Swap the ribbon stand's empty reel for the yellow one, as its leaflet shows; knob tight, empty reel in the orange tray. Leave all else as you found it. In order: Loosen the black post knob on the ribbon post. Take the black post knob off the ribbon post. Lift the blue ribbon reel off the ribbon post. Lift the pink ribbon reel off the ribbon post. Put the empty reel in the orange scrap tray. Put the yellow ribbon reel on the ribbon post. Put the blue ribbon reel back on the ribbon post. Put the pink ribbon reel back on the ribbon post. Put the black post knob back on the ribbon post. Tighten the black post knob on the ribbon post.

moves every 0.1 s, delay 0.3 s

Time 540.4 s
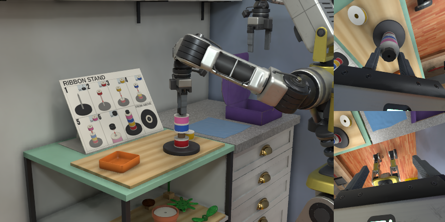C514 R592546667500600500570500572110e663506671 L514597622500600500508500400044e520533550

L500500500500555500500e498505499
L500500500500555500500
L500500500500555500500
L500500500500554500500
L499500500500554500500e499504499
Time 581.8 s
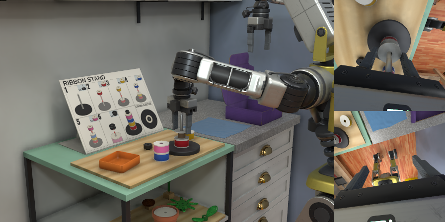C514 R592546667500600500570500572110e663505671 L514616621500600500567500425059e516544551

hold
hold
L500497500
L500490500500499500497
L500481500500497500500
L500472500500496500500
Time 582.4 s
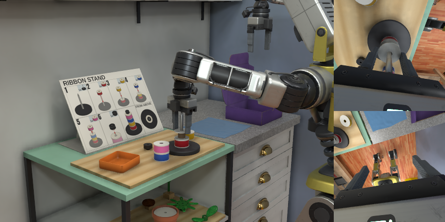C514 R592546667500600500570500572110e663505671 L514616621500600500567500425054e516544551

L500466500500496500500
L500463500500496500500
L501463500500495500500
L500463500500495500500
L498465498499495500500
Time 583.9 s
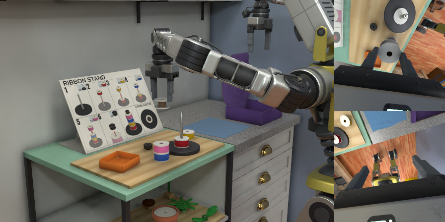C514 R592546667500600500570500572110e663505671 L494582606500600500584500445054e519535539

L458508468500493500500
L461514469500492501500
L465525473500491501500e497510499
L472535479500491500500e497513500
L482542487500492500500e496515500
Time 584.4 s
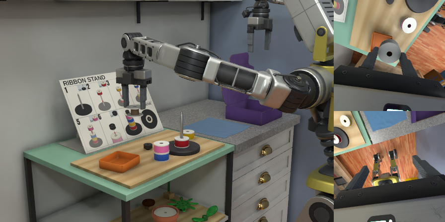C514 R592546667500600500570500572110e663505671 L471585588500600500590500456054e518540534

L490541493500494501500
L496531497500497501500
L500520499
hold
L500502500
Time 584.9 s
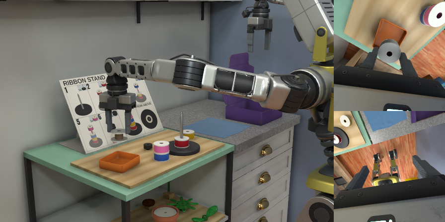C514 R592546667500600500570500572110e663505671 L460605580500600500595500469054e516547534

hold
L500500501500499500500
hold
hold
L500505503
L500511505
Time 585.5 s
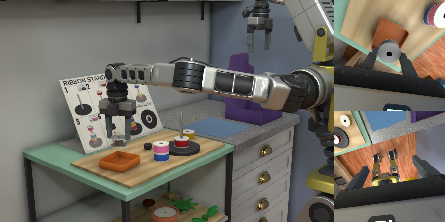C514 R592546667500600500570500572110e663505671 L460608580500600500595500469054e515549533

L500522504
L500530502
L500530500
L500524500
L500518500
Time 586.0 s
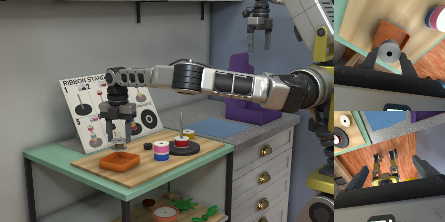C514 R592546667500600500570500572110e663505671 L460613581500600500595500470054e515551534

L500513500
L500507500
hold
hold
L500500500500501500509
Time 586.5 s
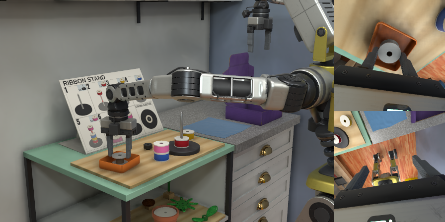C514 R592546667500600500570500572110e663505671 L460625581500600500595500470054e514556535

hold
L500500500500500500500
hold
L500498500
L500490500500501500500
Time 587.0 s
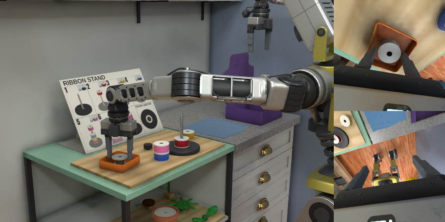C514 R592546667500600500570500572110e663505671 L460626581500600500595500469063e514556535

L500479500500503500500
L500465500500505500500
L500454501500506500500
L502448502500507500500
L505448506500508500500
L512452515500509500500e504478508
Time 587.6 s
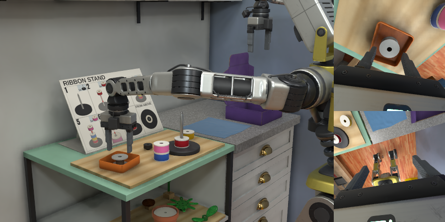C514 R592546667500600500570500572110e663505671 L460617581500600500594500465063e515553534

L520460524499510500500
L527474533499510500500
L532487539500509499500
L534495542500508499500
L535498542500507500500
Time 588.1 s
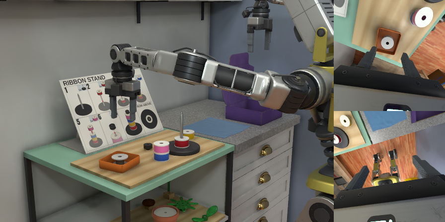C514 R592546667500600500570500572110e663506671 L465591587499600500587500451063e517542537

L535500542500507500500
L535500542501507500500
L535501542501507500500e504492527
L535501543500507499500
L535500542500508499500
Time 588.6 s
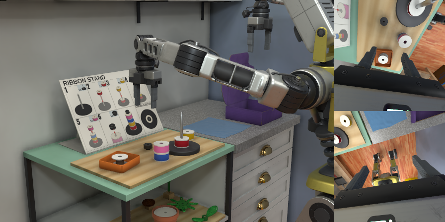C514 R592546667500600500570500572110e663506671 L483588609500600499579500439063e518538546

L534500542500508500500
L534500542500507500500
L535500542501507500500
L533504540501507500500
L530509537500508500500
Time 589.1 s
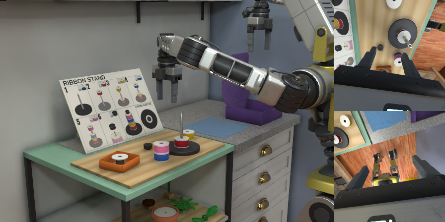C514 R592546667500600500570500572110e663505671 L502588632500600499570500428063e521536562

L523523529500508500500
L516536519500508500500
L507544509501508500500
L502544503501507500500
L500536500500505500500
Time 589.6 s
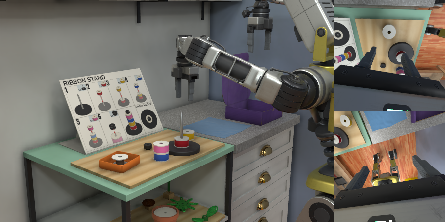C514 R593546667500600500570500572110e663505671 L519593652500600499559500419063e528538581

L500524500500503500500
L500512500
hold
hold
hold
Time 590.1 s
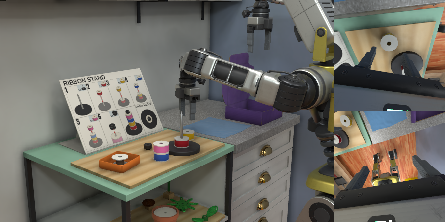C514 R592546667500600500570500572110e663505671 L521612655500600500550500413063e526547583

L501508501500500500513
L502518502
L502525501
L501526500
L501522500
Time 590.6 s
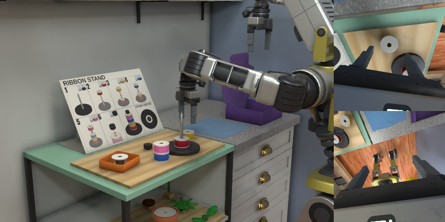C514 R592546667500600500570500572110e663505671 L521616655500600500550500413076e526548583

L500516501
L500509501
L500503500
hold
hold
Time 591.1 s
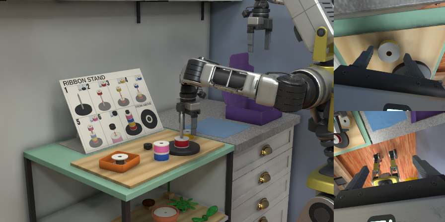C514 R592546667500600500570500572110e663505671 L521626655500600500550500413076e526554585

L500500500500500500470
hold
hold
hold
L500498500
L500490500
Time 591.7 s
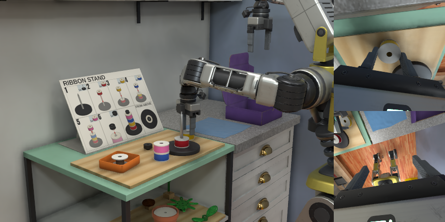C514 R592546667500600500570500572110e663505671 L521627655500600500550500413054e526555585

L500478500501498500500
L500464500500497500500e502479496
L500453500500496499500e504474497
L500447499500496499500
L499446496500495500500
L496449486500495500500
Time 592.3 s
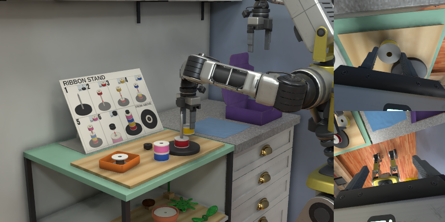C514 R592546667500600500570500572110e663505671 L521618655500600500552500414054e526550584

L494456474500494500500
L491470460499494500500
L489484452499495500500
L488495449499496499500
L489499452500496499500
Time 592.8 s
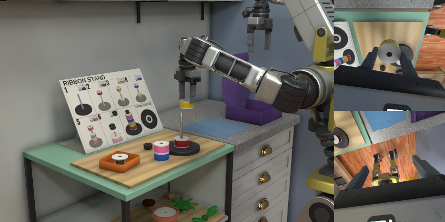C514 R592546667500600500570500572110e663506671 L520591649500600501559501420054e526536577

L492501462500497500500
L495501475499498500500
L498501488499499500500
hold
hold
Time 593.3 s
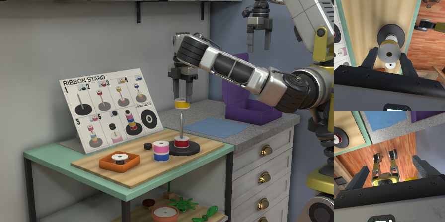C514 R592546666500600500570500572110e663506671 L515587625500600501566501425054e520534552

hold
L500503500
L500506500
L499512500
L499517501
L500521500
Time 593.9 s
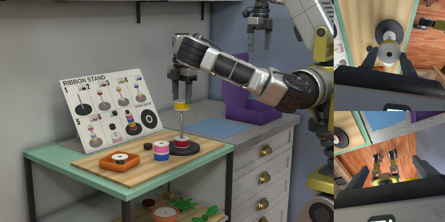C514 R592546667500600500570500572110e663505671 L514588622500600500566500425054e519534549

L501525500
L500532500
L500537500e496512503
L500535500e497510503
L500529500
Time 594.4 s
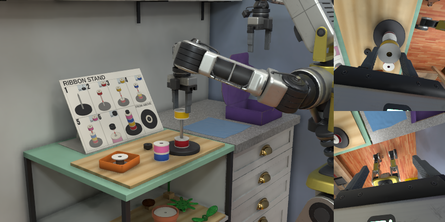C514 R592546667500600500570500572110e663505671 L514597622500600500566500425054e518538550

L500521500
L500514500
L500507500
hold
hold
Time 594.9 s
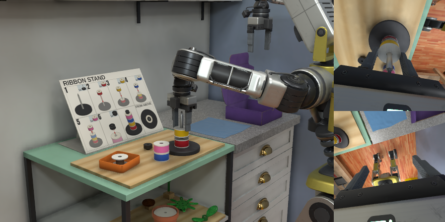C514 R592546667500600500570500572110e663505671 L514614622500600500566500425054e516544551

L500500500500500500522
hold
hold
hold
L500499500
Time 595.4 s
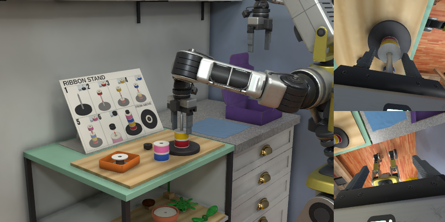C514 R592546667500600500570500572110e663505671 L514616622500600500566500425066e516544551

L500492500500499500500
L500483500500498500500
L500473500500497500500
L500466500500496500500
L500461500500496500500
L500462499500496500500
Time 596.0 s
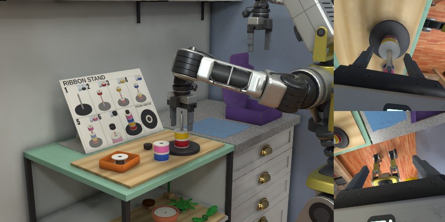C514 R592546667500600500570500572110e663505671 L514611622500600500568500426076e516543551

L497466496500496500500
L493472491500495500500
L486483483500495500500
L481495475499496500500
L475504467499495500500e499505472
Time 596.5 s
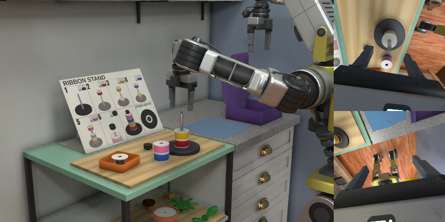C514 R592546667500600500570500572110e663505671 L513592620500600500573501432076e519536549

L472509463500494500500e499508468
L473519464500494500500e499513470
L476530469500494500500
L484538479500494500500
L491540489500494500500
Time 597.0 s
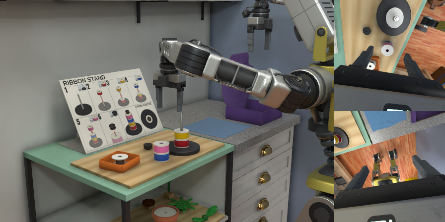C514 R592546667500600500570500572110e663505671 L503590607500600500579500439076e518537536

L497534496
L499524499499498500500
L500512500
hold
hold
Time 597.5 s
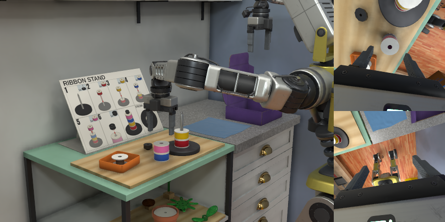C514 R592546667500600500570500572110e663506671 L495610597500600500585500447076e517546528

L501508500
L501517500
L501527499
L500532499501500500500
L500531500e498507503
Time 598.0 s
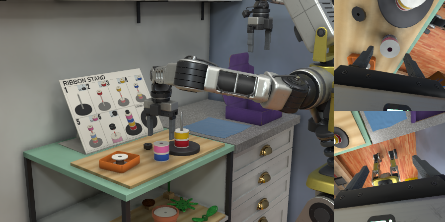C514 R593546667500600500570500572110e663506671 L495614597500600500585500447076e517547529

L500526500
L500519500
L500514500
L500508500
hold
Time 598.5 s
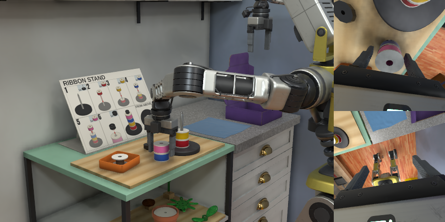C514 R592546667500600500570500572110e663505671 L495629597500600500585500447076e515552531

hold
hold
L500500500500500500470
hold
hold
hold
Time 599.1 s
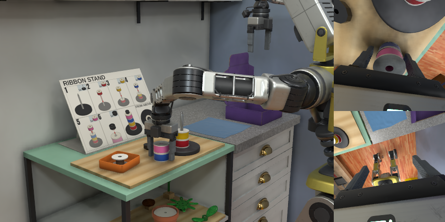C514 R592546667500600500570500572110e663505671 L495632597500600500585500447076e515553531

L500495500500501500500
L500485500500502500500
L500471500500503500500
L500459501500504500500
L500451501500506500500
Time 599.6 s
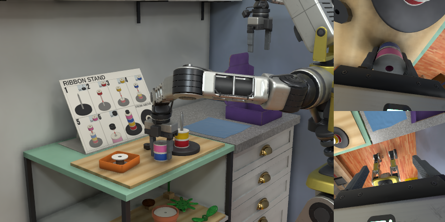C514 R592546667500600500570500572110e663505671 L495631597500600500585500447055e515553531

L500447500499506500500
L503448505499507500500e504481503
L509452513500508500500e504478510
L517462523500508500500
L525475533500507500500
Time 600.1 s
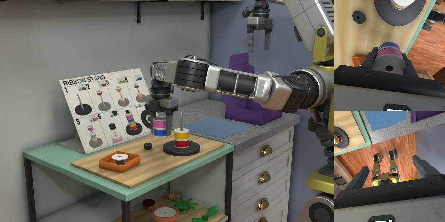C514 R592546667500600500570500572110e663505671 L495607597500600500579500439055e517547528

L529488539500507500500
L530496540500506500500
L526499534500505500500
L519500524500504500500
L511501514
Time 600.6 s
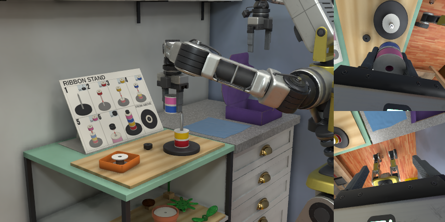C514 R592546667500600500570500572110e663505671 L507592612500600500570500428055e518537539

L504500506
hold
L500500500
hold
L500502500
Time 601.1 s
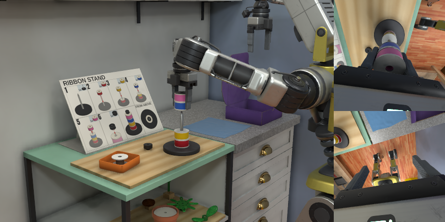C514 R592546667500600500570500572110e663505671 L514592622500600500567500425055e519535550

L500504499
L500509499
L500515500
L499520500
L499524500
L500528499
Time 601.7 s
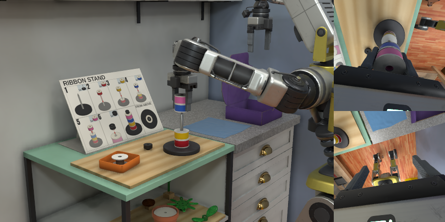C514 R592546667500600500570500572110e663505671 L514595622500600500567500425055e519536550

L500529500e497509502
L500526500e498507502
L501519500e499505502
L501511500
L500504500
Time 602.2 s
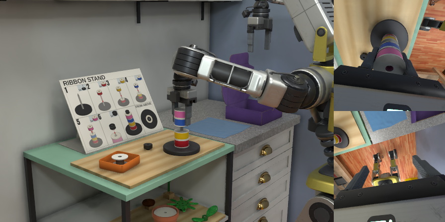C514 R592546667500600500570500572110e663505671 L514609622500600500567500425055e517541550

hold
hold
L500500500500500500521
hold
hold
hold
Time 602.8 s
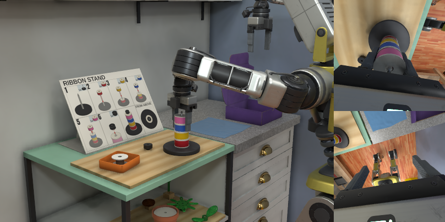C514 R592546667500600500570500572110e663506671 L514613622500600500567500425055e516543551

L500496500
L500489500
L500480500500499500500
L500472500500498500500
L500467500500498500500
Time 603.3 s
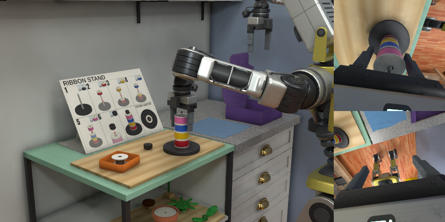C514 R592546667500600500570500572110e663506671 L514612622500600500567500425076e517543551

L500465500500498500500
L496468500500498500500
L491471501500497500500
L483479501
L475490502500498500500
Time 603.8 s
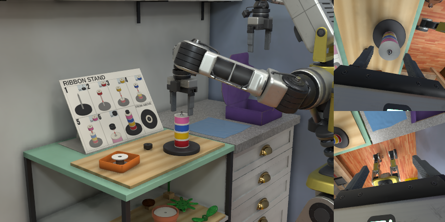C514 R592546667500600500570500572110e663506671 L514596621500600500569500428076e518537549

L465500502500498500500
L457506502500497500500
L455513501500496500500
L457521502500496500500
L465531502500497501500
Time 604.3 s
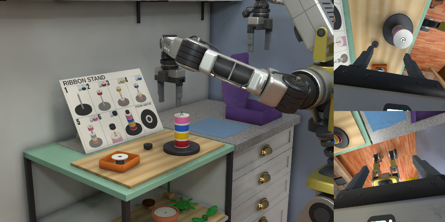C514 R592546667500600500570500572110e663506671 L501589622500600500572500431076e519536552

L476540501500497501500
L487545500500497501500
L495544501500497501500e497516504
L499537501e498512502
L500526500500499500500
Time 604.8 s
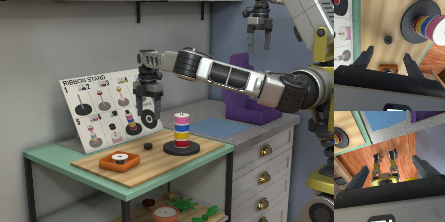C514 R592546667500600500570500572110e663506671 L483604623500600500576500436076e517545559

L500516499
hold
hold
hold
hold
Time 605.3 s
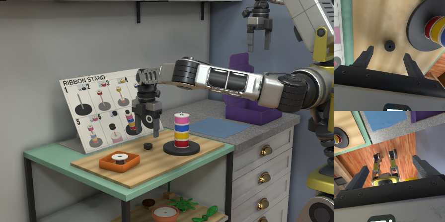C514 R592546667500600500570500572110e663505671 L482619623500600500578500438076e516552561

L501508500500499500474
L501516501
L501522500500499500500
L501523500
L500520500
L500515500
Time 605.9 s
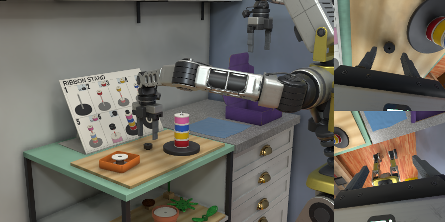C514 R592546667500600500570500572110e663506671 L482623623500600500579500438049e516553561

L500508500
hold
L500500500
hold
L500500500500499500472
